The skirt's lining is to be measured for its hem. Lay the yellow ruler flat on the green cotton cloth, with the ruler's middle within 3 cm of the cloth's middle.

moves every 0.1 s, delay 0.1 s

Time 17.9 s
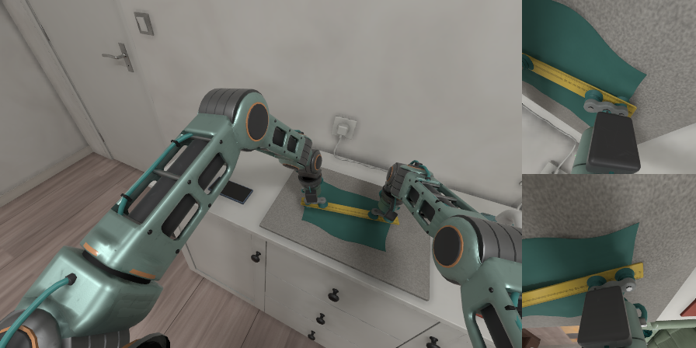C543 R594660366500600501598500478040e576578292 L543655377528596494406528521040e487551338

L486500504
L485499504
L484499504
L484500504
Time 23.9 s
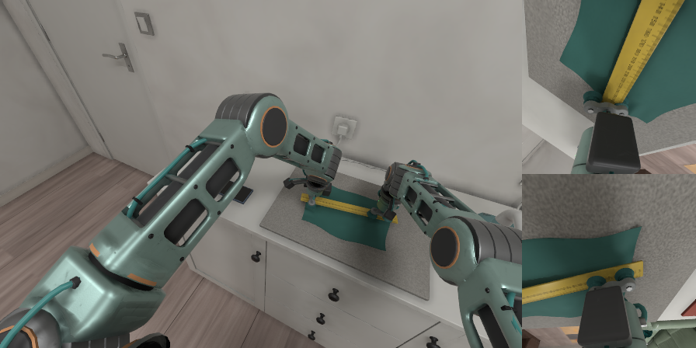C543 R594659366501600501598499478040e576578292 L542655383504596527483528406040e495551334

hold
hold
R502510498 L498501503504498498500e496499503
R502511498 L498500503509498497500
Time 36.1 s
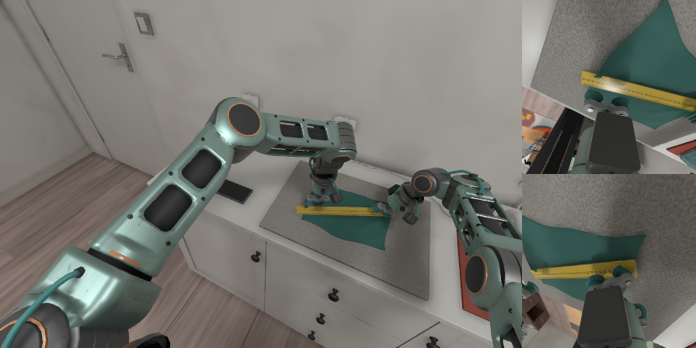C543 R594654369470593520594532494040e591589285 L543646371500600500600500495040e486559341

R501501507500492500500 L501500493500492500500
L501500496500495500500
hold
hold
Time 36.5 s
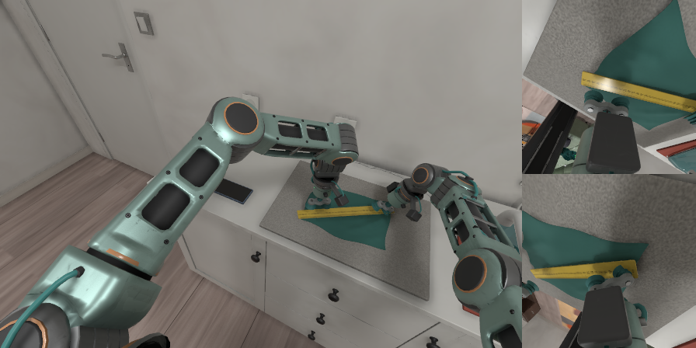C543 R594654371468593517595533502040e589592286 L543646368500600500600500505040e485559341

hold
hold
L500500500
L500502500
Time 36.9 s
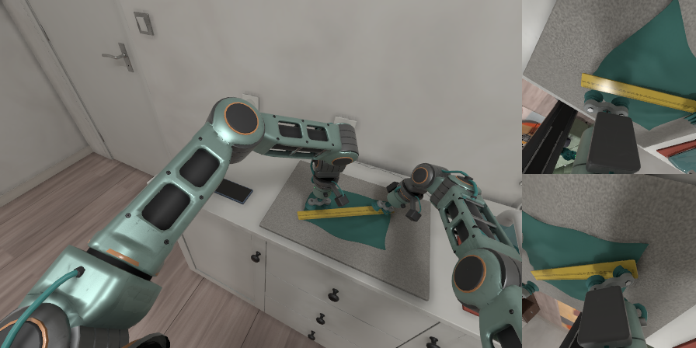C543 R594654371468593517595532502040e588592286 L543646368500600500600500505040e485559341

L500512500
L500522501
L500524501
L500521501
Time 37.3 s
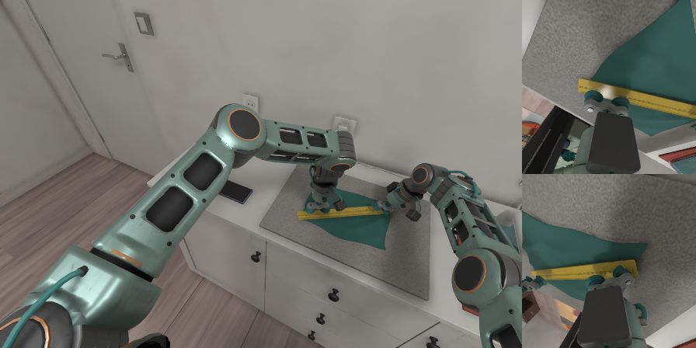C543 R594654371468593517595532502040e588592286 L543653369500600500600500505040e486562341

L500517500
L500513500
R501499500502500504500 L500510500
R502498500504500509500e510496497 L500508500
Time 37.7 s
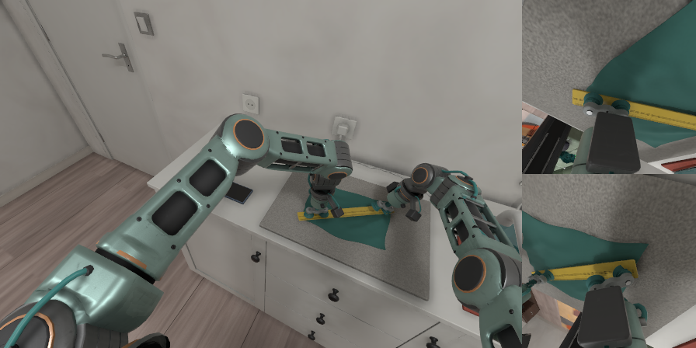C543 R594654371467593518594533503040e589592286 L543659369500600500600500505040e487567341

R503497499505499512500 L500506500
R504497499506500513500
R505498499505500512500
R507499498505500511500
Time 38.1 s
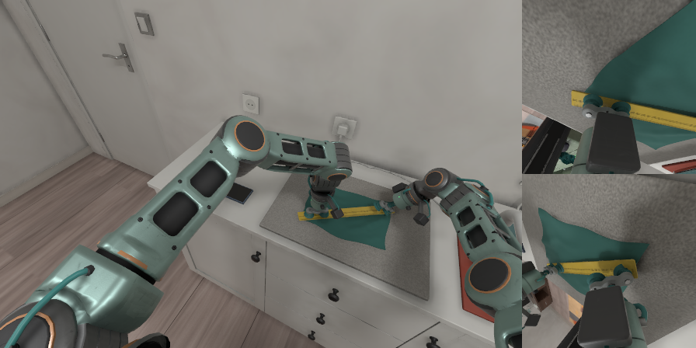C543 R595653371452584525587548506040e593593284 L543660369500600501600500505040e488568342

R507500497504500510500 L499505500
R508500497503501508500
hold
R505503499500501502500
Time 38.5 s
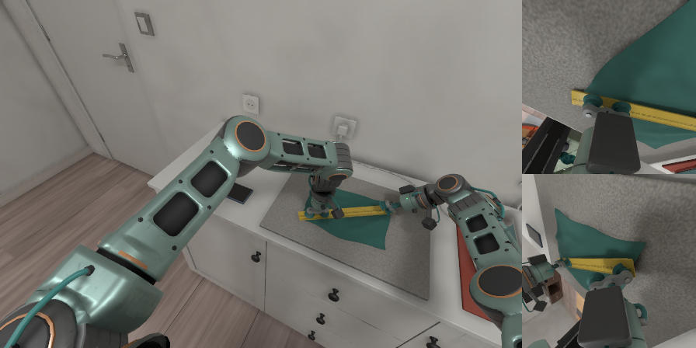C543 R597651370441576529580559510040e596596282 L544660369500600501600500504040e488568342

hold
hold
R504503500497502500500 L498509501
R504503501495503499500e497497502 L498512501
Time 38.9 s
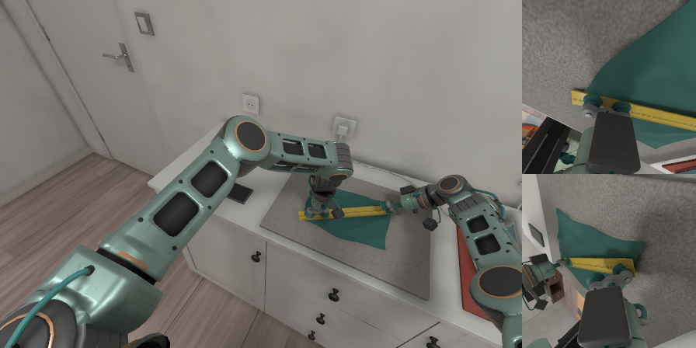C543 R597651370441575529580559510040e596596282 L544660369500600501600500504040e488568341

R504503501494505499500e500494502 L498514501
R505503501494506500500e502492501 L498516500
R507503502496509500500e512484497 L498516500
R508503504498512500500 L498517500
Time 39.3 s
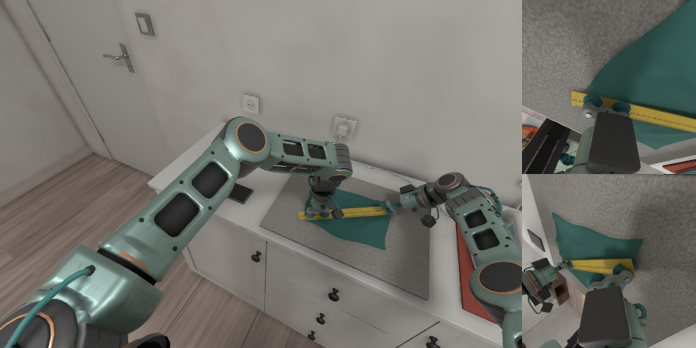C543 R597651371443577527580559500040e596594283 L544660370501600501600499504040e489569342

R509503504499515501500
R508503504500515501500 L498517500
R507501504500514500500
R507502503499513500500
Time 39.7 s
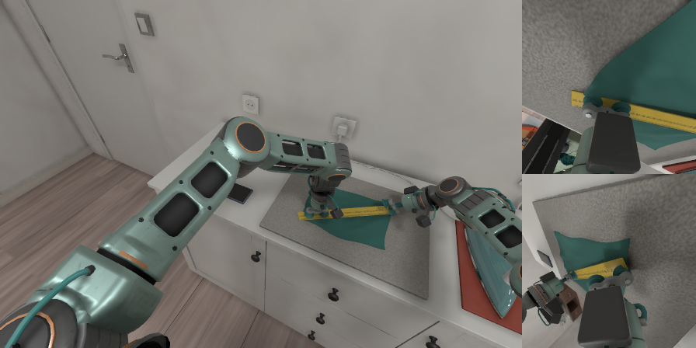C543 R600651372449577539579560483040e603584281 L544660370501600501600499504040e488569342

R506505503499511500500
R505505503500508500500
R503503504500504500500
R502505503
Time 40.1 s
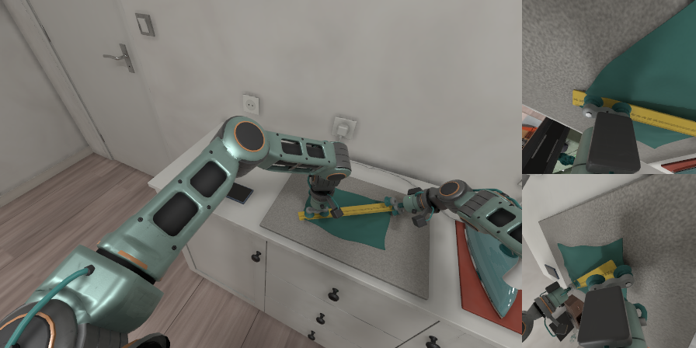C543 R602651372456577545576559472040e606576280 L544660370501600501600499505040e488568343

hold
hold
hold
hold
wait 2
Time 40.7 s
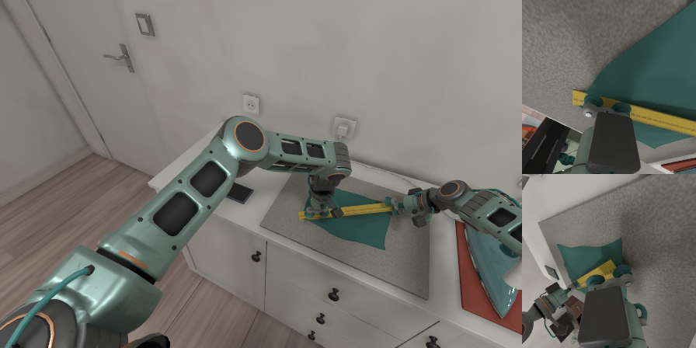C543 R602651372456578545576559472040e606575280 L544660370501600501600499505040e488568343

hold
hold
hold
hold
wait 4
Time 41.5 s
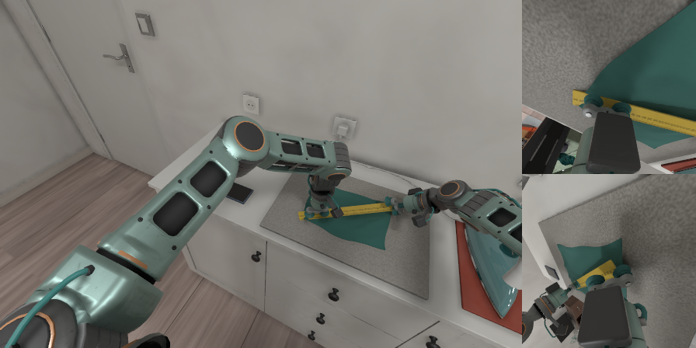C543 R602651372456578545576559472040e606575280 L544660370501600501600499505040e488568343

hold
hold
hold
hold
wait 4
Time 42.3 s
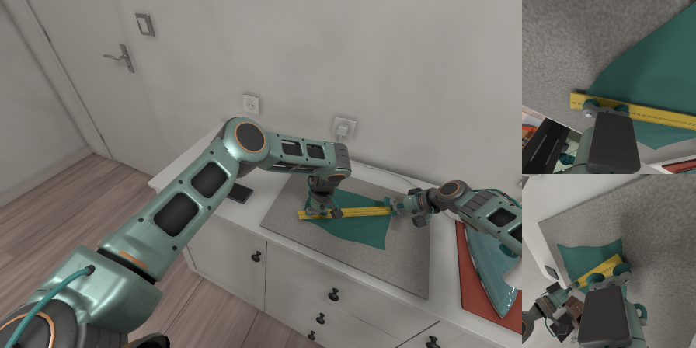C543 R602651372456578545576559472040e606575280 L543660370501600501600499505040e488569342

R501502502 L502506503
L503507503499501501500
hold
hold
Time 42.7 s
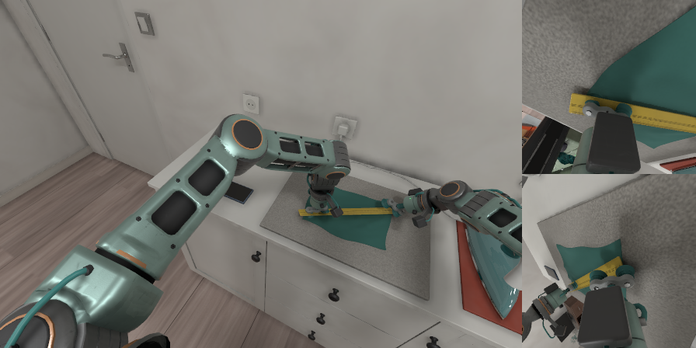C543 R602651371456578545575559472040e606575279 L543659370502600501600498506040e487568342

hold
R501502502 L502507501
R502498501 L502501501
R503491500499500499500 L502494500
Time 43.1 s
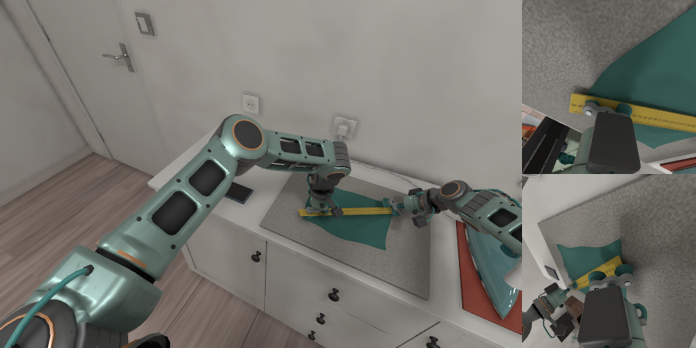C543 R602651371456578545575559472040e606575278 L543659369501600501600499506040e487567342

R503481498496499495500 L501487500500501497500
R502473495492498492500 L500482500501501491500
R500469494491498490500 L498478500501500487500
R499469494491498490500 L498475500500500485500
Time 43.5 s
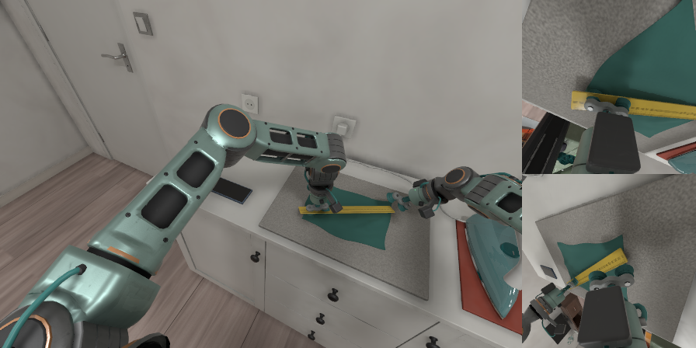C543 R603642369462584538581551469040e603566279 L543653369510600502599490505040e481564344

R497471494490497490500 L500476502500503486500
R495472493490497490500 L502479505500506487500
R488477492491497490500 L503488509500510491500
R482484491491497490500 L504495513500514495500
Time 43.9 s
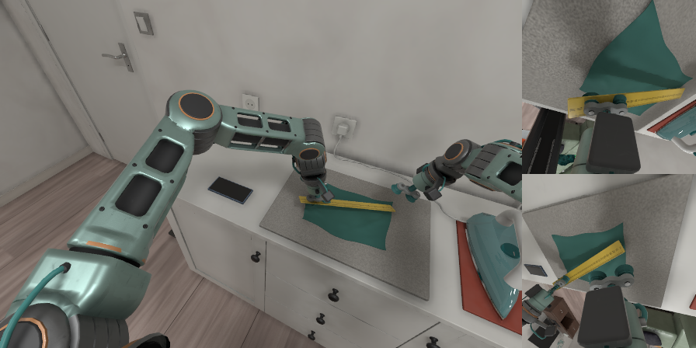C543 R601629366474593525588533466040e596552280 L544643371529596500596471499040e466559348

R482501492490498490500 L505502516500516499500
R485518494490498490500 L504508516500516502500
R489528496491497490500 L505514513501514504500
R493530498491497490500 L504517510501510506500
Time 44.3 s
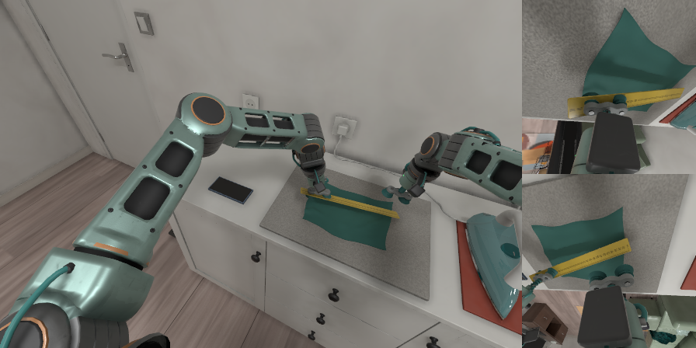C543 R594631363488599511593515467040e584547284 L546645377529596493593470476040e471560347

R496526499492498491500 L502516505502505506500
R498521499495499493500 L500514502502502504500
R499516499497499496500 L499510500
R499513500 L500507499
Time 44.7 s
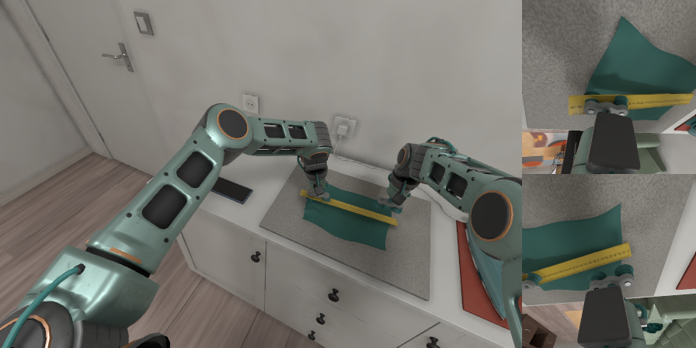C543 R592642363499600501595501469040e576556289 L546652379521597493592478469040e480564344

R500508500
hold
L500500500
hold
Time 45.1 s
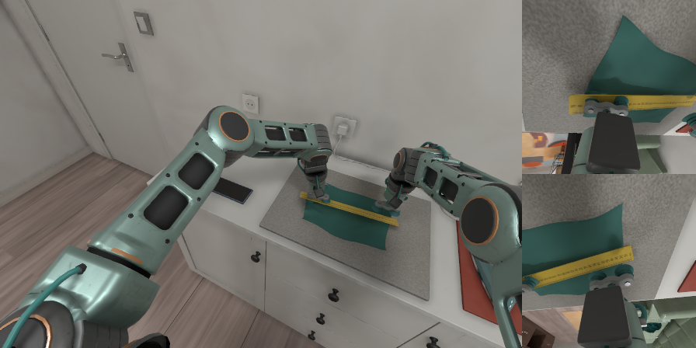C543 R592645363500600500595500469040e575559290 L546653379521597494592478469040e480565344

L500500500501500500500
L500501500505500499500
L500502500509500497500
L500502500511500496500e484499506
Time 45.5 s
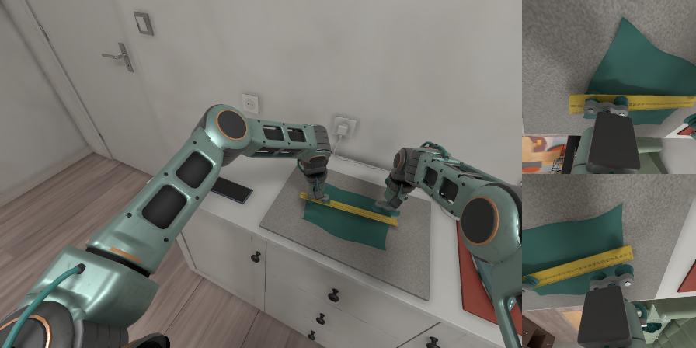C543 R592645363500600500595500469040e575559290 L546653379522597499592478468040e479564345

L499503501511500496500
L499503500507500498500
L501500500503500499500
L501499500
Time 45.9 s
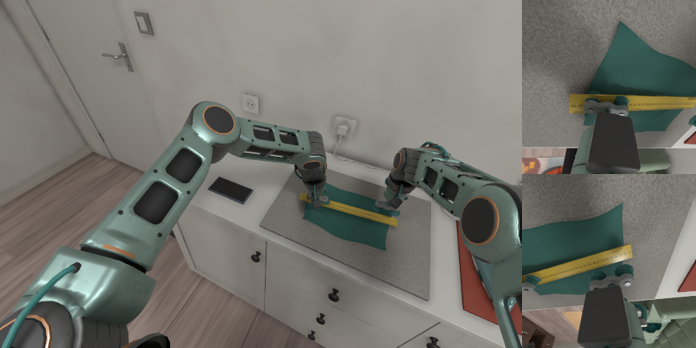C543 R592645363500600500595500469040e575559290 L546654380527596511591479465040e474564347

hold
hold
R500511503500499500460
R501522505500498500500
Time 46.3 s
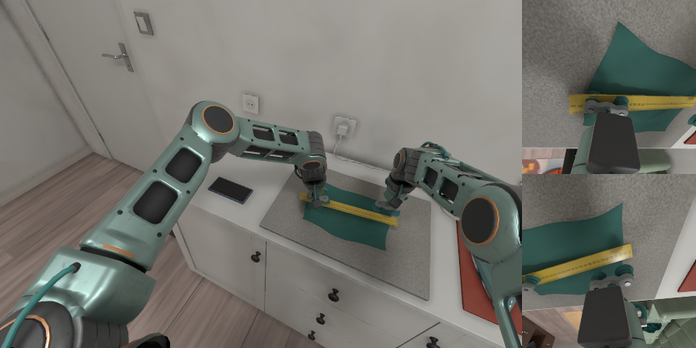C543 R593645363500600500595500469040e575559290 L546654380527596511591478465040e474564347

R501525504
R501522503
R500517501
R500512500
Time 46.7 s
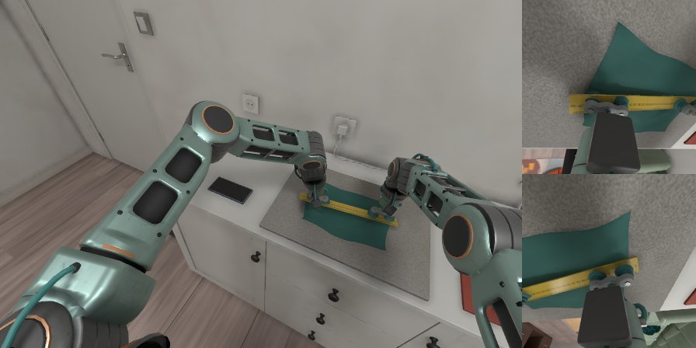C543 R593655365500600499596500471000e575570291 L546654380527596511591478465040e473564347

R500507500
hold
hold
hold
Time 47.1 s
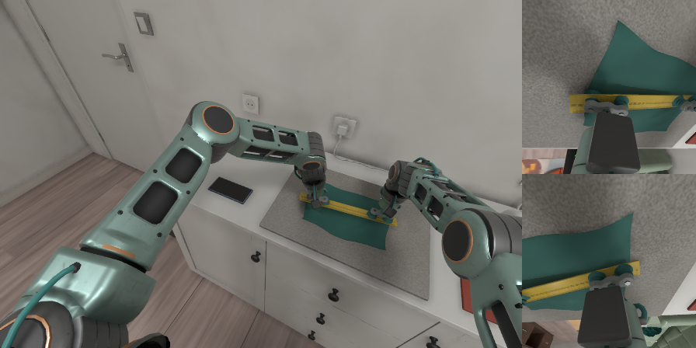C543 R593657365497600501596503471000e577573291 L546655380527596511591479464040e474564347

R499500499
R499497499 L501497501
R499495500 L498497501
R499496500 L495498501
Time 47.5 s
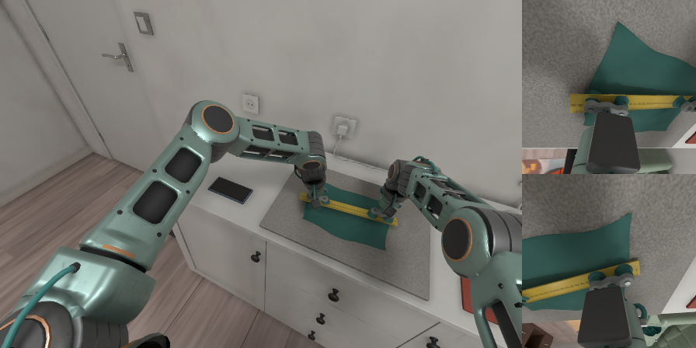C543 R593656365499600500596501470000e576572291 L546654380527596511591479464040e473564347

L492499502
R501499499 L490500504
L488500505
L485500505
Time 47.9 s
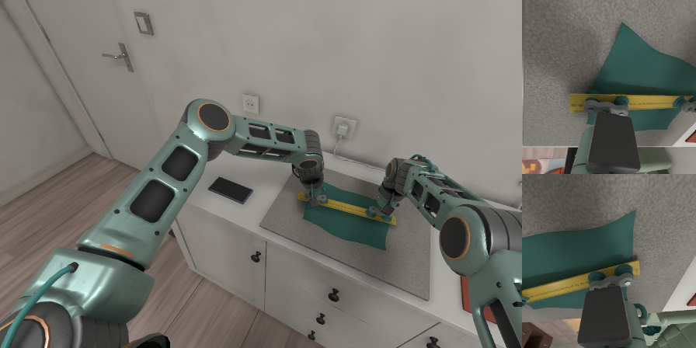C543 R591655365499600500596501470000e575571291 L544654380528595511591478464040e472563347

R507500498 L484500506
L483500507
hold
L486500506
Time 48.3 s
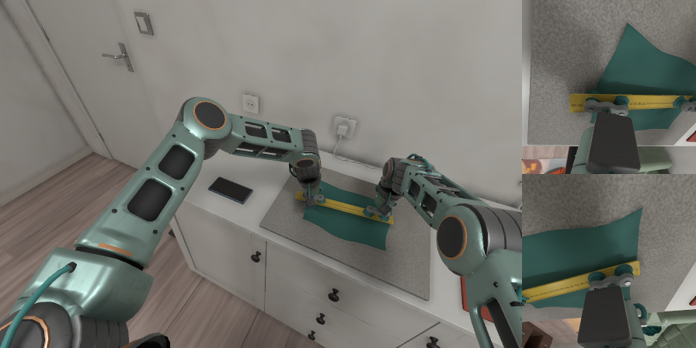C543 R589655366499600500596501471000e574571292 L542653380528596511591478464040e470562348

hold
hold
L487501507500503500500
L487501507500507500500
L487501506500512501500
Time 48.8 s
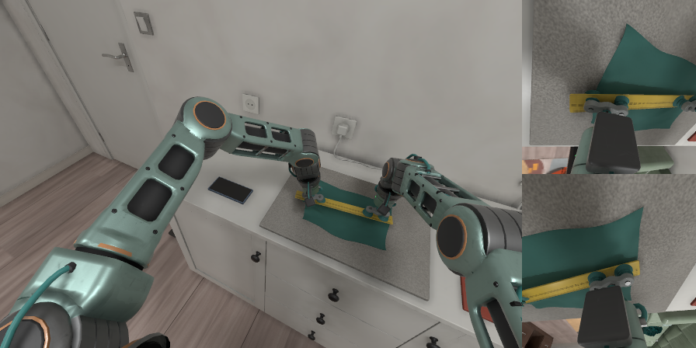C543 R589655366499600501595501470000e574571292 L542653381528596511590478462040e470562348

L487501505500517501500
L488501503500520501500
L487502500500522501500
L488503498500524502500
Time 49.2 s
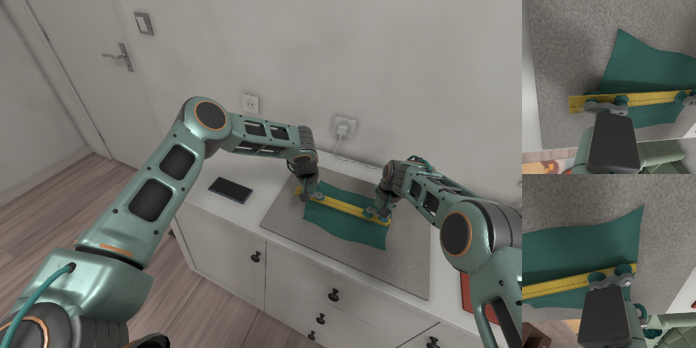C543 R590655365499600501595501470000e574569292 L542653383530595507584477451040e470562348

L490503499500524503500
L489502497500521504500
L489502496500518504500
hold
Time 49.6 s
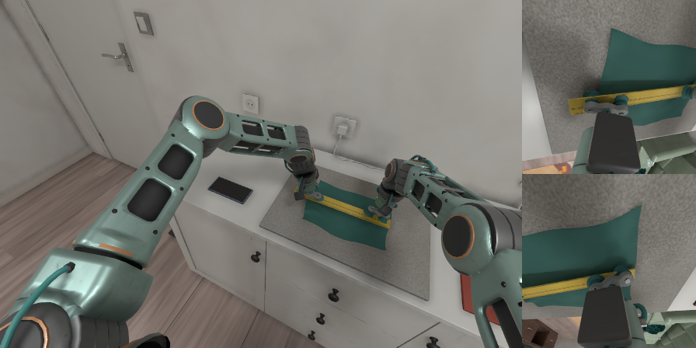C543 R589655365496600500595504468000e575570291 L542653383532595505579476443040e469562348

L489502497
R513498500500498495540
R513496500 L493499495499518505500
R513493500 L496496494500520505500
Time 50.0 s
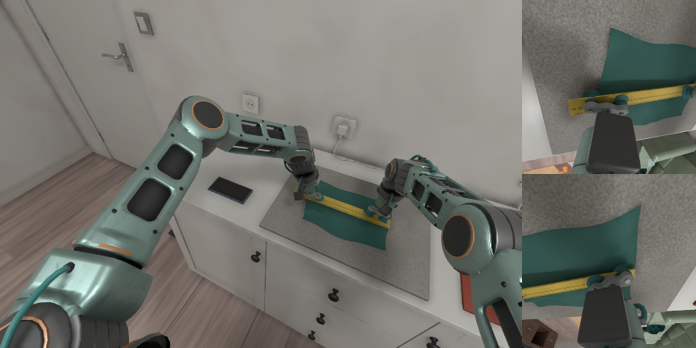C543 R590655365496600500595503468000e575570291 L542653383532594504578476443040e468562348

R512492500 L497496492500524505500
R510493501 L497498492500528505500
L497500491500531505500
L496501491500534505500
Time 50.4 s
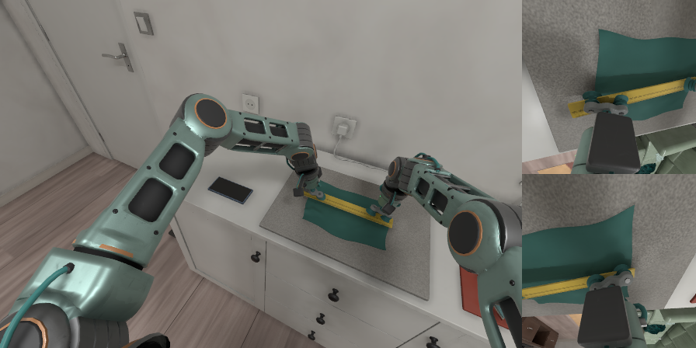C543 R591653364496600500595504468040e576568291 L543650383533594501571476434040e470560347

L495502491500535505500
L495503491500534505500
L494503491500533506500
L495501495500527504500
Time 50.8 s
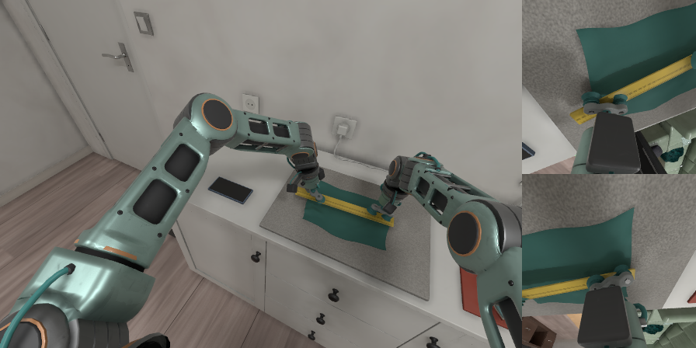C543 R591653364497600500595503469040e576568291 L543651381531595493550477416040e472560346

L495501496499519503500
L495501498499512503500
hold
hold
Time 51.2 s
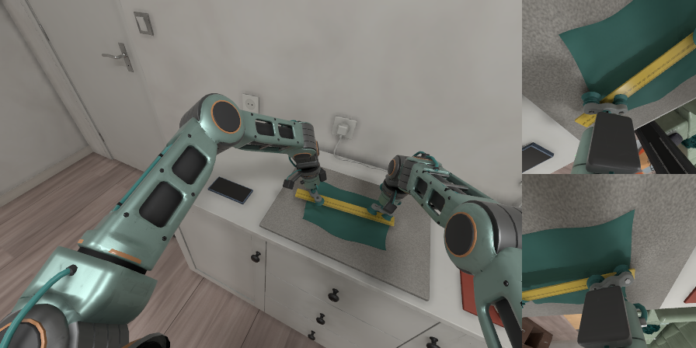C543 R592653365498600499596502471040e576569291 L543651380528595488535479409040e476559345

L494500500499507503500
L493500500499511504500
L492500501500514505500
L491500502500517507500
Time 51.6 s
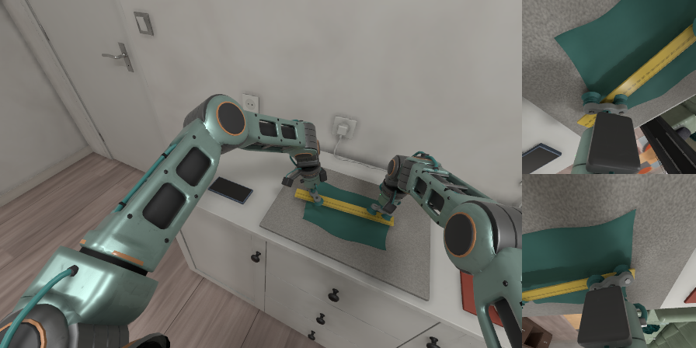C543 R591653365498600499596502472040e576569291 L543651380525596486526479406040e478559344

L490499502500518508500
L490500503500518508500
L489500503500519508500
L488500503500518508500
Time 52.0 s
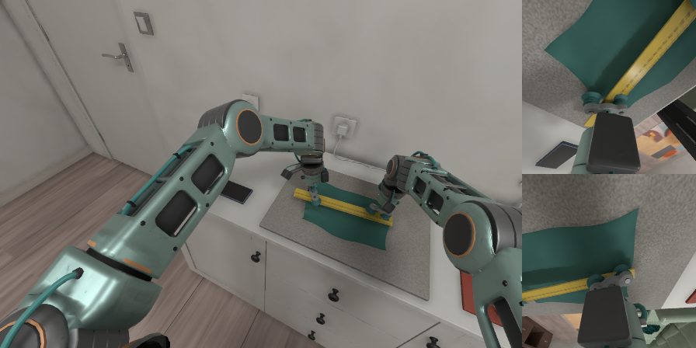C543 R590653365497600500596502472040e575569291 L542650381514597482504481402040e485559341

L488500503500517508500
L488501503500516508500
L488501503500513507500
L487500504500510506500
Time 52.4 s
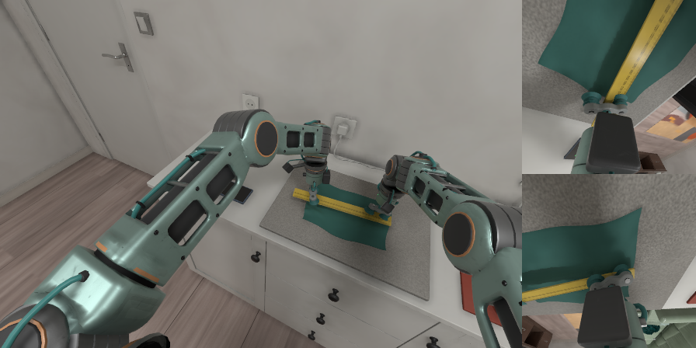C543 R589653365497600500596503472040e575569291 L541650381504598481484481403040e492561338

hold
L488501503500503504500
hold
hold
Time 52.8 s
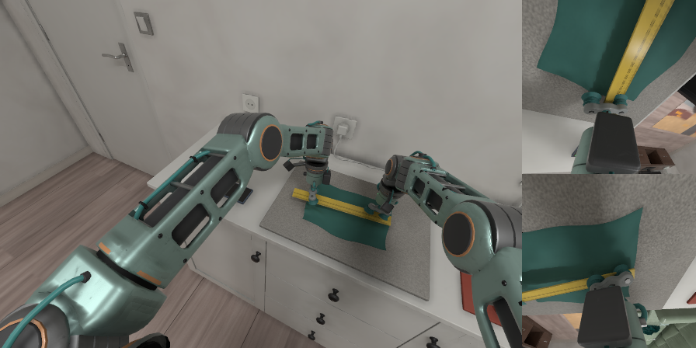C543 R589653365497600500596503472040e575569291 L541650381502598480478481404040e494561337

R514498497502502501500
R514497497505502505500
R515496497508503508500
R515494497509502510500
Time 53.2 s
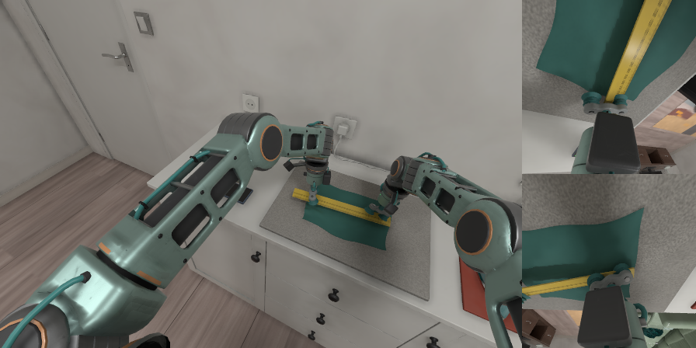C543 R589652365489599505595512472040e578567290 L541650381502598480478481404040e494561337

R515494496510502512500 L488500504500501504500
R515494496510502512500
R517494496509501511500
R518495495508501509500
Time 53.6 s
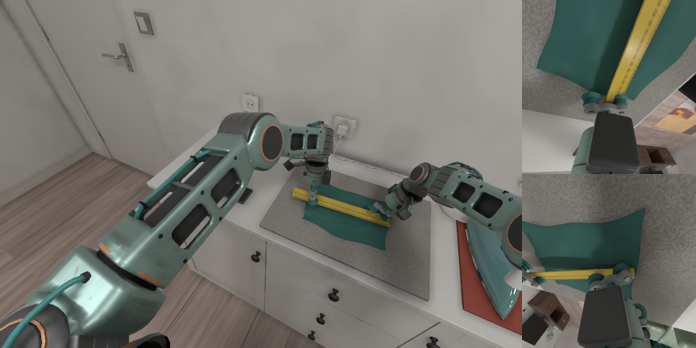C543 R590650365468593518590536474040e590564286 L541650381501598481477481404040e494561336

R519496495507501506500
R520496495505501504500
R519497496503501501500
hold
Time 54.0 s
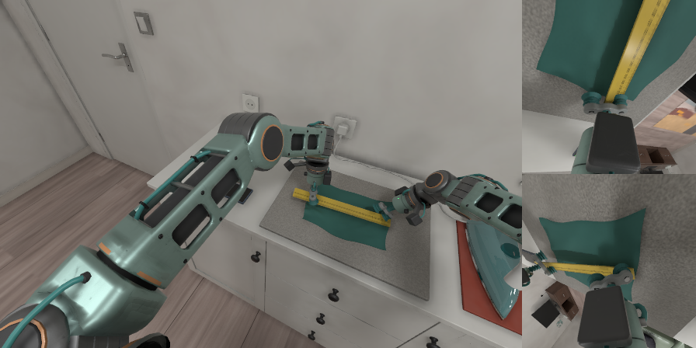C543 R591649364456586526584550478040e599566281 L541650381501598481477482404040e494561336

hold
hold
R517498497500506496500
R518498498500511496500
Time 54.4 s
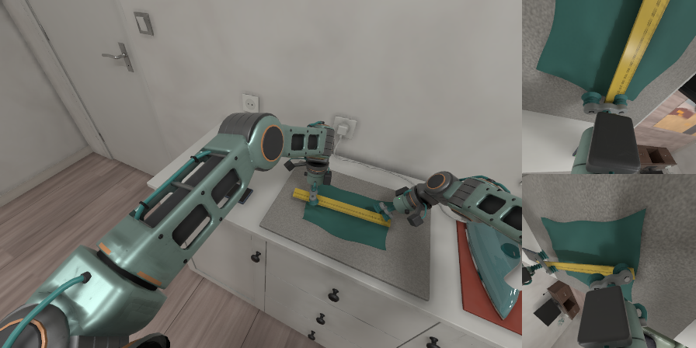C543 R591649364455585527583551478040e600566281 L541650381501598481477481404040e494561336

R518498498500514497500
R518498499500517497500
R518497499500518497500
R518497499500518497500
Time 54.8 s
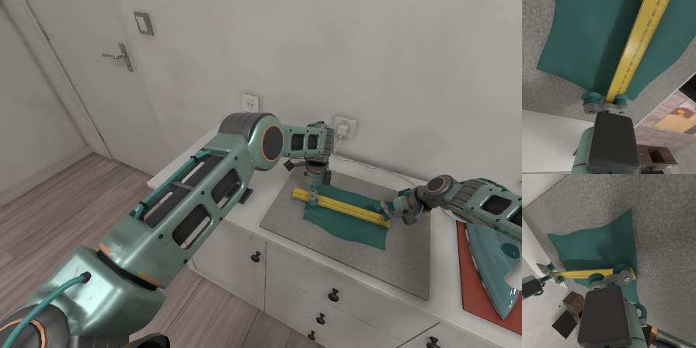C543 R592649365460584535576553461040e601563280 L541650381501598481477482405040e494561336

R517498499500518498500
R517498499500517498500
R516498499500514497500
R515498498500511496500
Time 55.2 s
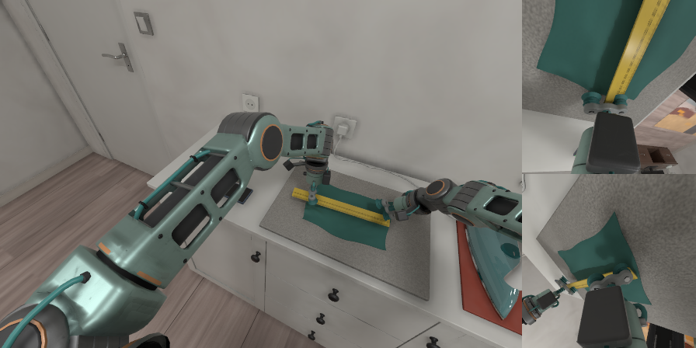C543 R593649366466583544562554444040e603560278 L541650381501598481476482405040e494561336

R514499498500507496500
hold
R514499497
hold
hold
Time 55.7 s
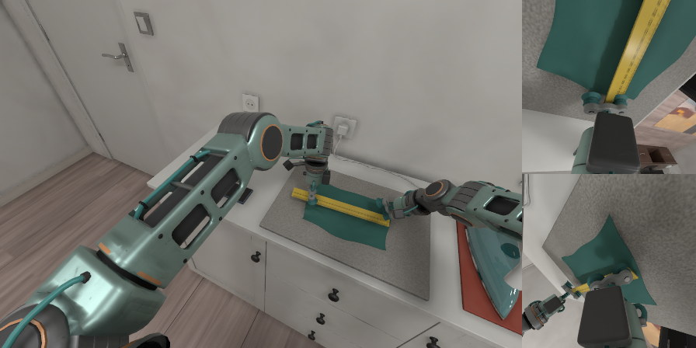C543 R594649366469583546558555439040e603559278 L540650381501598481477481405040e494561336

R515498498500505496500
R517498498499510496500
R520499498499513497500
R521499498500515497500
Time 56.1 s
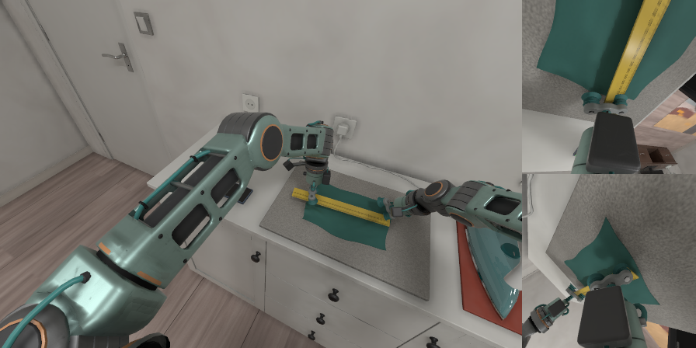C543 R595649367472583548552555434040e603558277 L541650381501598481477481405040e494561336

R522499498500517497500
R523498498500517496500
R523499498500515496500
R522499497500512496500
